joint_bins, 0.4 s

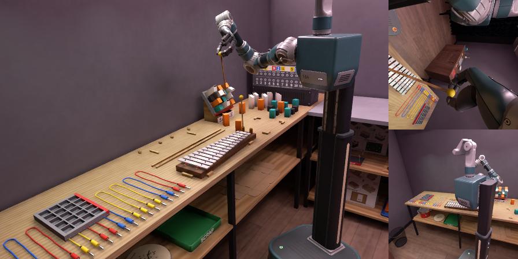R joints -34 68 84 117 132 -97 -97, 312 -365 505, 74 14 -66, -27 96 -10, 17, tips 15 30 124, 24 62 126, 6 61 125, -10 43 56, -22 42 51. Torso joints 799. Base. Camera 1159 911 670, -44 -83 -34, -87 49 -6

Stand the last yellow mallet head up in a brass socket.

128 128 128 128 128 128 128 5 128 128 128 128 128 128 128 128 128 128 128 128 128 128 128 128 159 153 93
